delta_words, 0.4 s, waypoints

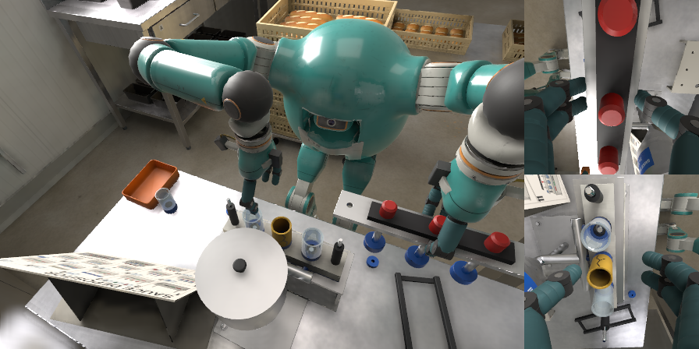R -41 486 352, 0 100 1, 42 -1 91, 63, tips 0 -41 145, 12 40 146, -12 40 147. L 221 408 210, 0 100 0, -43 0 -90, 45, tips 0 31 145, 12 -31 146, -12 -31 147. Base. Camera 765, -7 77 63, 100 9 0

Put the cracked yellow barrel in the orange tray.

R right 35 down 19 near 38 tipnear 1t500500500i500501500m500501500 L right 18 up 2 near 7 ccw 1 close 15t500461482i500533488m500532489 B500500500
